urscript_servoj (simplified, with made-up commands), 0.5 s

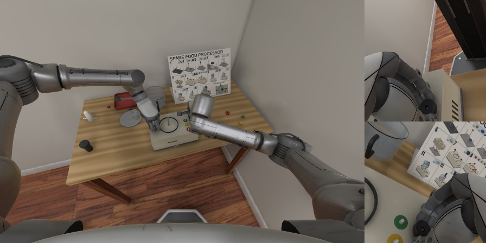R joints 41 29 -60 114 15 -89 70, 602 -48 121, 2 0 -100, 100 8 2, 20, tips 15 31 135, 25 68 135, 7 67 135, -11 46 61. L joints 76 51 -88 97 126 -65 -92, 545 153 120, 0 -2 -100, 73 68 -2, 17, tips 16 -33 133, 25 -66 135, 6 -67 134, -11 -46 60. Torso joints 836. Base. Head 0 52. Camera 133 1 687, 62 0 -79, 0 -100 0
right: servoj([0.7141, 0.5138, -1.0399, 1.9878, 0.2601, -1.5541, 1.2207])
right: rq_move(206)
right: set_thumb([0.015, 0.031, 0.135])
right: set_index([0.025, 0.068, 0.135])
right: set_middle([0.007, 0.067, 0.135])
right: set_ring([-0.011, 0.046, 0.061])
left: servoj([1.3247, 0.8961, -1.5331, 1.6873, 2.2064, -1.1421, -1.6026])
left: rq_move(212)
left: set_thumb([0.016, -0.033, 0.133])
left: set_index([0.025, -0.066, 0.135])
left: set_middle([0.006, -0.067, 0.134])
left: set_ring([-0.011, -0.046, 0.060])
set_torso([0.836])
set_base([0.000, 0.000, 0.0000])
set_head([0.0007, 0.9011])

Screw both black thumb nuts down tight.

right: servoj([0.7233, 0.5407, -1.0453, 2.0015, 0.2967, -1.4959, 1.1518])
right: rq_move(205)
right: set_thumb([0.015, 0.031, 0.136])
right: set_index([0.025, 0.069, 0.135])
left: servoj([1.3231, 0.9203, -1.5352, 1.7179, 2.2023, -1.0847, -1.5257])
left: rq_move(213)
left: set_index([0.025, -0.067, 0.135])
left: set_middle([0.006, -0.068, 0.134])
left: set_ring([-0.011, -0.046, 0.061])
set_base([0.000, 0.000, -0.0001])
